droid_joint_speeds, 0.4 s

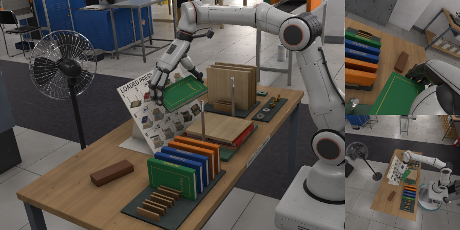R joints 8 16 75 -4 97 -104, 622 10 243, -7 -17 -98, 42 89 -18, 136, tips 21 -28 168, 30 162 169, 6 162 170, -18 163 165, -40 153 142. Torso joints 425. Base. Camera -135 1120 762, 53 -74 -41, -83 -56 -8

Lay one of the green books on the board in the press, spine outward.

[0.45, 0.53, -0.34, -0.18, 0.90, -1.20, 0.00, 0.000, 0.000, 0.000, 0.000, 0.000, 0.000, 0.000, 0.000, 0.000, 0.000, 0.000, 0.000, 0.000, 0.000, 0.000, 0.000, 0.000, 0.000, 0.000]
